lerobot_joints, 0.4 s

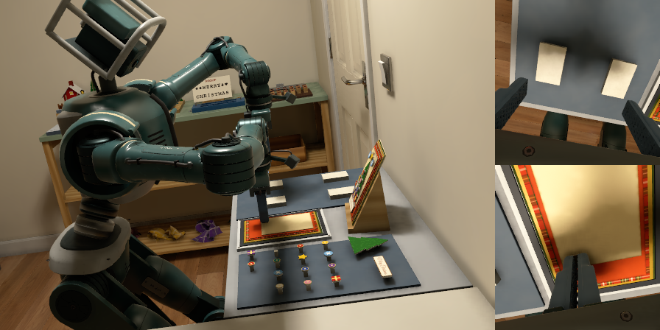R joints 89 36 -94 122 -92 86 -94, 350 -94 28, -1 2 -100, 0 -100 -2, 4. L joints 116 37 -105 117 -71 82 -104, 375 116 122, -1 0 -100, 0 -100 0, 110. Torso joints 288. Base. Camera 388 -1293 535, -5 95 -30, 99 0 -15
{"right_j1.pos": 89.2, "right_j2.pos": 35.9, "right_j3.pos": -93.7, "right_j4.pos": 122.0, "right_j5.pos": -92.0, "right_j6.pos": 85.8, "right_j7.pos": -93.8, "right_grip.pos": 3, "left_j1.pos": 116.1, "left_j2.pos": 36.9, "left_j3.pos": -105.4, "left_j4.pos": 116.9, "left_j5.pos": -70.8, "left_j6.pos": 81.7, "left_j7.pos": -104.4, "left_grip.pos": 100, "t1.pos": 288.4, "forward.pos": 0.0, "left.pos": 0.0, "turn_left.pos": 0.0}

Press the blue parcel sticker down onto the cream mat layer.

{"right_j1.pos": 90.5, "right_j2.pos": 35.8, "right_j3.pos": -94.7, "right_j4.pos": 122.0, "right_j5.pos": -91.2, "right_j6.pos": 85.1, "right_j7.pos": -93.8, "right_grip.pos": 6, "left_j1.pos": 116.0, "left_j2.pos": 36.9, "left_j3.pos": -105.4, "left_j4.pos": 117.0, "left_j5.pos": -70.8, "left_j6.pos": 81.7, "left_j7.pos": -104.4, "left_grip.pos": 100, "t1.pos": 288.7, "forward.pos": -0.1, "left.pos": 0.2, "turn_left.pos": 0.0}
